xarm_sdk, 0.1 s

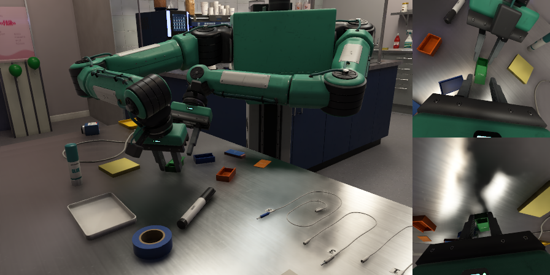R 495 -341 18, -43 10 -90, -24 -97 1, 30. L 427 -322 37, 60 -27 -76, -24 -96 16, 41. Camera 1216 -230 318, -95 -3 -30, -2 100 -4
right.set_servo_cartesian([494.6, -340.7, 17.8, 179.6, 25.9, -14.1])
right.set_gripper_position(234)
left.set_servo_cartesian([426.5, -321.8, 36.7, 168.3, -39.4, -6.3])
left.set_gripper_position(316)

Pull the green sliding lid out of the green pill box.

right.set_servo_cartesian([494.6, -340.9, 16.7, 179.6, 25.8, -14.1])
right.set_gripper_position(0)
left.set_servo_cartesian([427.8, -321.9, 33.6, 168.4, -39.4, -6.4])
